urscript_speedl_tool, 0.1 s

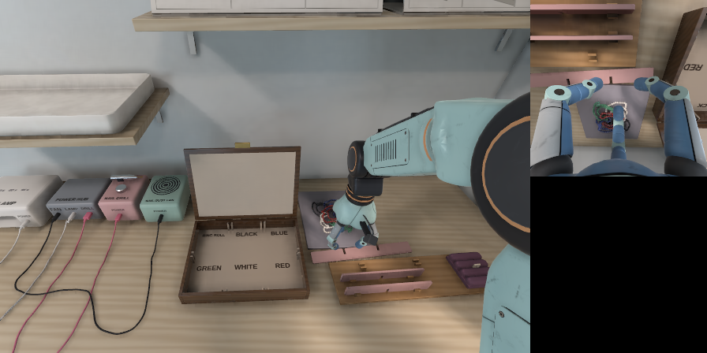R 206 537 400, 0 100 0, -90 0 44, 52, tips 0 -34 146, 29 17 146, -29 17 147. Base. Head -8 39. Camera 1407, 0 64 77, 100 0 0

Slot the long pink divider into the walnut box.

speedl(in_tool([-0.085, -0.126, 0.019, 0.00, 0.00, 0.00]), a=5)
rq_move(162)
set_thumb([0.000, 0.000, 0.000])
set_index([0.000, 0.000, 0.000])
set_middle([0.000, 0.000, 0.000])
set_base([0.000, 0.000, 0.00])
set_head([0.00, 0.00])
